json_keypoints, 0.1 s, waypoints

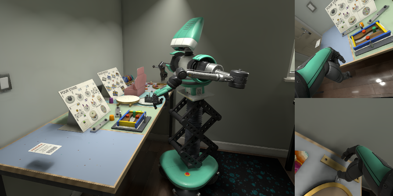R -54 -824 54, 0 1 -100, -62 -78 -1, 40, tips 15 19 124, 23 74 125, 6 74 125, -10 40 66, -21 39 59. L 446 415 174, 0 -2 -100, -94 34 0, 19, tips 15 -23 124, 15 -71 126, 6 -43 74, -10 -40 66, -21 -39 59. Base. Camera 824 1403 546, -28 -91 -29, -96 29 0
{"right": {"points": [-53.7, -826.2, 174.3, -34.8, -800.9, 54.6, -72.4, -848.0, 53.9], "thumb": [15.1, 19.2, 124.3], "index": [23.5, 74.3, 125.4], "middle": [6.2, 74.5, 125.3], "ring": [-10.0, 40.2, 65.9], "little": [-21.0, 38.7, 59.3]}, "left": {"points": [445.8, 416.8, 294.5, 427.2, 421.5, 174.4, 464.0, 408.2, 174.6], "thumb": [15.3, -22.8, 124.4], "index": [15.3, -70.7, 126.0], "middle": [6.1, -43.2, 73.9], "ring": [-10.2, -39.7, 65.7], "little": [-21.3, -39.2, 59.3]}, "base": [0.0, 0.0, 0.000]}

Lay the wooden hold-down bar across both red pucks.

{"right": {"points": [-53.2, -826.6, 169.7, -34.4, -801.5, 50.1, -71.8, -848.3, 49.4], "thumb": [15.2, 19.8, 124.3], "index": [24.3, 74.5, 125.4], "middle": [5.9, 74.1, 125.2], "ring": [-10.1, 40.8, 66.1], "little": [-20.7, 38.6, 59.3]}, "left": {"points": [445.1, 417.5, 293.8, 426.1, 421.9, 173.7, 464.2, 408.7, 173.9], "thumb": [15.2, -22.9, 124.4], "index": [16.0, -69.6, 125.9], "middle": [6.1, -43.3, 74.2], "ring": [-10.3, -39.7, 65.3], "little": [-21.1, -39.1, 59.3]}, "base": [-0.7, -0.7, 0.000]}
